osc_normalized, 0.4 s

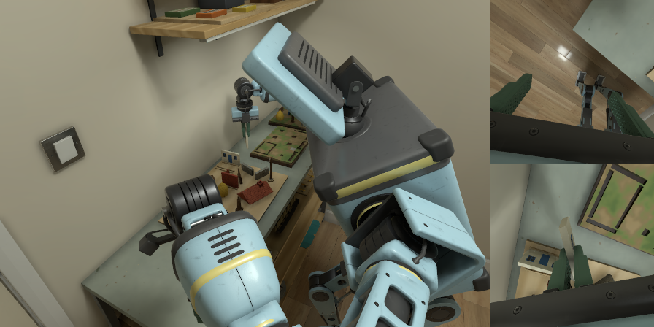R 416 -517 127, 0 0 -100, -98 -18 0, 7. L 408 301 244, -1 0 -100, 0 -100 0, 110. Base. Camera 290 624 741, 10 -82 -56, -100 -9 -4

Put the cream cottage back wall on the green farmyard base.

[-0.159, -0.199, -0.106, 0.003, -0.001, -0.454, 1.00, 0.000, 0.000, 0.000, 0.000, 0.000, 0.000, -1.00, 0.000, 0.000, 0.000]
